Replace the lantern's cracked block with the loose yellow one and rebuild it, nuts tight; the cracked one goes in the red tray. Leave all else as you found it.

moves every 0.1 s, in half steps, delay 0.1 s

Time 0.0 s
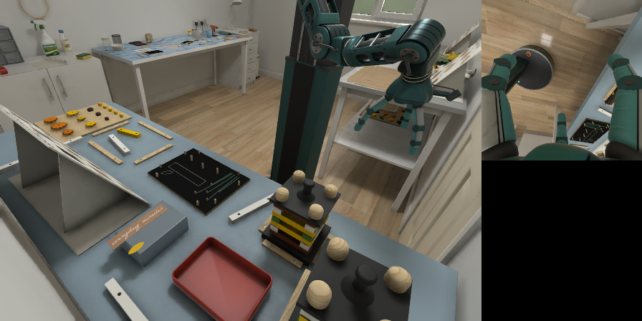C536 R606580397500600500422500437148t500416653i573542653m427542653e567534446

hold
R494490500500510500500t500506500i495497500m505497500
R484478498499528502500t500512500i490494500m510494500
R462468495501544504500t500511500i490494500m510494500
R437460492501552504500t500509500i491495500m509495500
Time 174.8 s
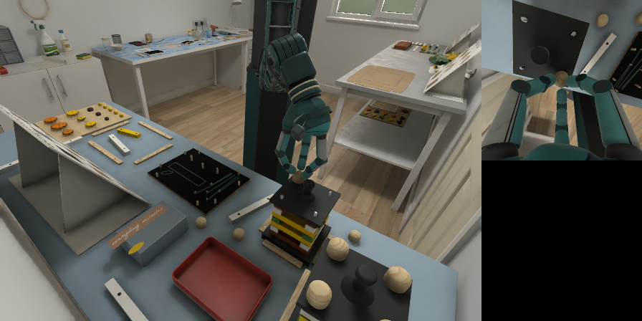C536 R537584361502599489449510586019t500481654i515508651m484509653e529557442

R501516498498516499500i499499501m501499500
R500514500500458506500
R499510502500412511500t500502499m502499500
R498508499500392513500t500503498i498499500m503498499
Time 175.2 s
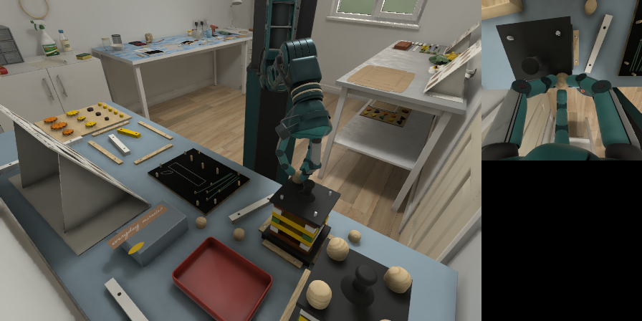C536 R537586361501599488463512592018t500483653i515509652m485509653e529557444

R500508500500386513500t500505497i497498500m505497498
R500508500500386513500t500506497i496498501m507496498
R500504500500394513500t500507497i495497500m508495497
R500496500500432506500t500508498i494497499m509495497
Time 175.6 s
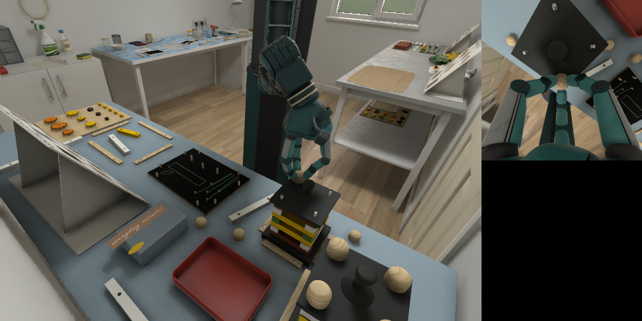C536 R537586361501599488407505537018t500483652i515508653m485509653e527555434

R499490502502480501500
R499490502502540494500
R499496502502586490500t500497501i500500496m498501499
R502500501500606487500t500490503i505503498m494503500
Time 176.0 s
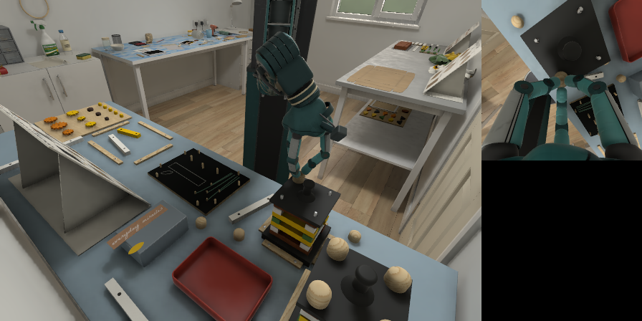C536 R537584361501599488402504522008t500489651i511507653m489506652e526555431

R502500501501610485500t500487504i508505498m491505501
R501500498501610485500t500495501i503502501m497502501
R501500498500604489500t500502499i500500501m501500500
R501508498498566493500t500505498i497499501m503498500
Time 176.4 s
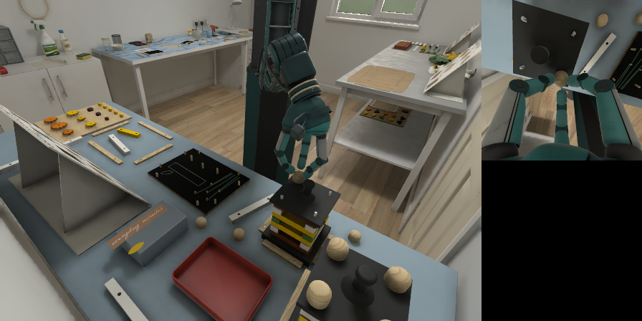C536 R537584361502599489449510586024t500478654i517510651m483510652e529557442

R501516498498516499500t500504499i498499501
R500514500500458506500
R500508500500412511500t500503500i498499501
R500508500500390513500t500505499i497498500m503498500
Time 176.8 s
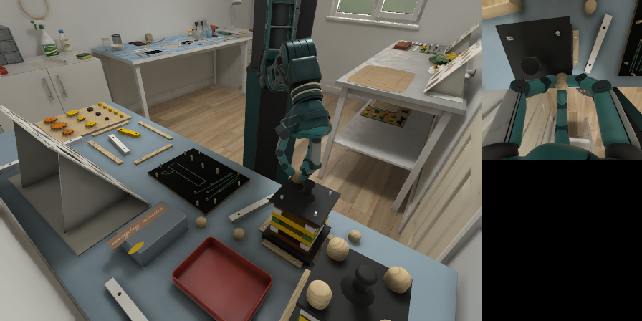C536 R537586361501599488463512592019t500482653i515509652m485509653e529557444

R501506498500386513500t500507499i496498500m505497500
R500506500500386513500t500508498i495497499m506496500
R500506500500394511500t500509497i494496498m508496498
R499498502500432506500t500509496i493496496m509495496
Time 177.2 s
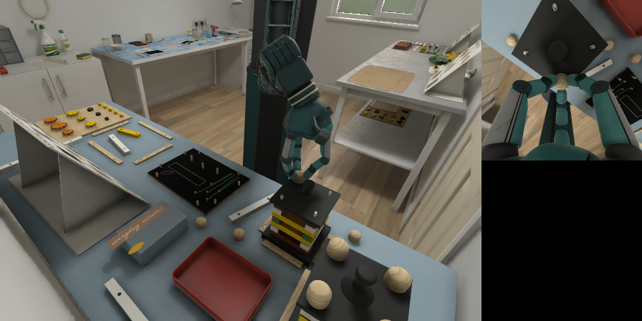C536 R537585361501599487407505537018t500483654i515509654m484509654e527555434

R499490502502482501500
R499490502502540494500
R497496501502586490500t500496500i502501500m499501498
R499500502502606488500t500488503i506504502m497502498
